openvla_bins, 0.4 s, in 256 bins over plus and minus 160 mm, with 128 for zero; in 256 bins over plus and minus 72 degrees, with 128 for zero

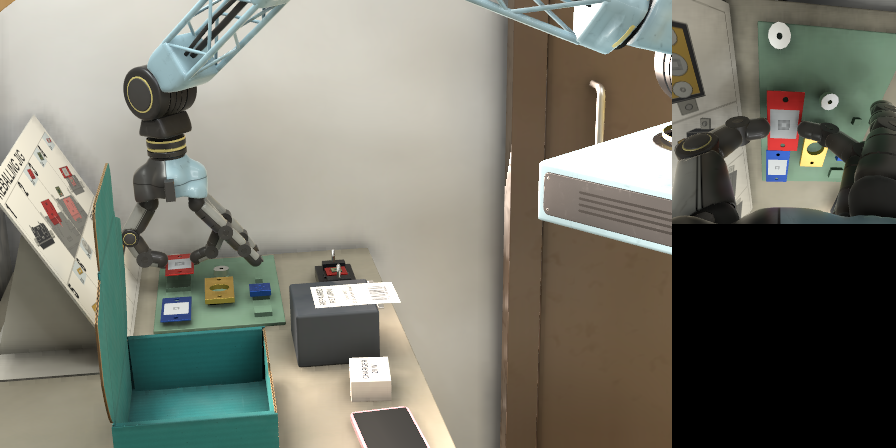R -245 62 1756, 6 95 32, 99 -10 10, 33, tips 0 -29 158, 30 114 166, 0 27 159, -30 117 163. Camera 642, -3 -95 -31

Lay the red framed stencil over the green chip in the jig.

188 109 120 128 128 128 51 128 128 128 128 127 128 128 128 128 128 125 130
